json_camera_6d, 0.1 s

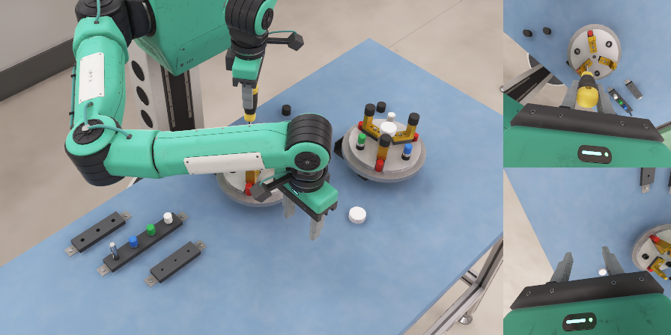R 92 99 1105, 1 67 75, -66 -56 51, 56. L -4 -149 1270, 1 65 76, -18 74 -64, 32. Base. Camera 1116, 0 -66 -75
{"right": {"position": [0.092, 0.099, 1.105], "rotation": [-0.755, 0.494, -0.432, -0.656, -0.559, 0.507], "gripper": 0.056}, "left": {"position": [-0.004, -0.149, 1.270], "rotation": [0.984, 0.130, -0.121, -0.177, 0.745, -0.643], "gripper": 0.032}, "base": [0.000, 0.000, 0.000]}

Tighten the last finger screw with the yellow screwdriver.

{"right": {"position": [0.092, 0.100, 1.105], "rotation": [-0.755, 0.494, -0.432, -0.656, -0.560, 0.506], "gripper": 0.056}, "left": {"position": [-0.004, -0.145, 1.272], "rotation": [0.885, 0.342, -0.314, -0.465, 0.667, -0.583], "gripper": 0.000}, "base": [0.000, 0.000, 0.000]}
